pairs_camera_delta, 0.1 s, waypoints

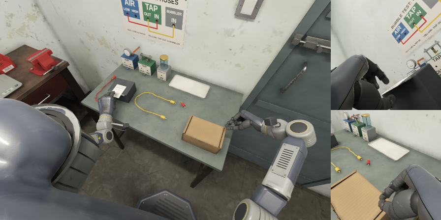R 276 72 651, -63 46 62, -3 -82 58, 0, tips 15 41 124, 17 52 126, 7 44 68, -10 41 60, -21 40 55. L -279 -72 816, -4 -45 89, 2 89 45, 12, tips 15 -29 124, 16 -68 126, 7 -44 74, -10 -40 65, -22 -39 59. Base. Head 26 55. Camera 706, 0 -57 -82

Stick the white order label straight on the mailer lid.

R: position x=+1 y=+1 z=+0 rotation rx=+0.0 ry=-0.1 rz=+0.0 thumb thumb_x=+1 thumb_y=+5 thumb_z=+0 index index_x=+0 index_y=-3 index_z=-1 middle middle_x=+0 middle_y=+0 middle_z=+1 ring ring_x=+1 ring_y=-1 ring_z=+0 little little_x=+1 little_y=+0 little_z=+0 | L: position x=+0 y=-8 z=+5 rotation rx=+0.0 ry=+0.0 rz=+0.0 grip=+1 thumb thumb_x=+0 thumb_y=+0 thumb_z=+0 index index_x=-1 index_y=+1 index_z=+0 middle middle_x=+0 middle_y=+0 middle_z=+0 ring ring_x=+0 ring_y=+0 ring_z=-1 little little_x=+1 little_y=+0 little_z=+0 | base forward=+0 left=+0 turn_left=+0.0
